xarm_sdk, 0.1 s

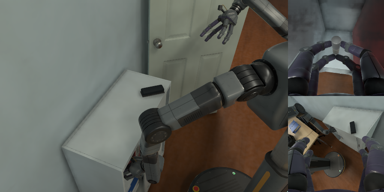R 553 8 1245, -22 76 -62, 92 -5 -40, 151, tips 22 -87 176, 22 87 176, -22 87 176, -22 -87 176. L 321 656 629, 48 60 -64, 77 -63 0, 19, tips 22 19 175, 22 -19 175, -22 -9 172, -22 7 171. Camera -397 800 1883, 68 -27 -68, -37 -93 0
right.set_servo_cartesian([552.9, 7.5, 1245.0, -147.2, -42.8, 63.0])
right.set_gripper_position(850)
right.move_thumb(22.1, -87.4, 176.0)
right.move_index(22.1, 87.2, 176.1)
right.move_middle(-22.1, 87.2, 176.1)
right.move_ring(-22.1, -87.2, 176.1)
left.set_servo_cartesian([321.0, 655.8, 629.2, -179.8, -50.2, 50.6])
left.set_gripper_position(108)
left.move_thumb(22.1, 19.0, 175.4)
left.move_index(22.1, -19.4, 174.9)
left.move_middle(-22.1, -8.9, 171.8)
left.move_ring(-22.1, 7.4, 171.0)

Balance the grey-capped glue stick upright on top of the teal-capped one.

right.set_servo_cartesian([552.8, 7.4, 1245.1, -147.2, -42.8, 63.0])
left.set_servo_cartesian([330.8, 664.8, 620.7, -179.9, -50.0, 50.6])
left.set_gripper_position(25)
left.move_thumb(22.1, 10.0, 171.3)
left.move_index(22.1, -6.1, 170.3)
left.move_middle(-22.1, -6.9, 170.5)
left.move_ring(-22.1, 4.9, 169.9)
